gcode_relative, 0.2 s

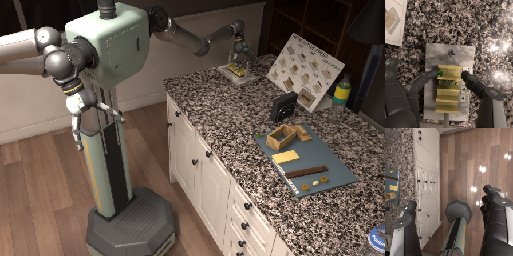R 380 -384 451, 43 8 -90, -38 -89 -26, 126, tips 0 -75 145, 23 74 147, 0 74 147, -23 74 147. L 247 822 91, 32 -13 -94, -39 -92 0, 45, tips 0 33 145, 23 -95 135, 0 -30 147, -23 -98 133. Base. Camera 1122 -934 1187, -45 63 -63, 81 58 1

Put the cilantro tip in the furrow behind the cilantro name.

T2 G91 G1 X-1.2 Y0.6 Z0.7 A0.0 B0.0 C0.0 S30.5
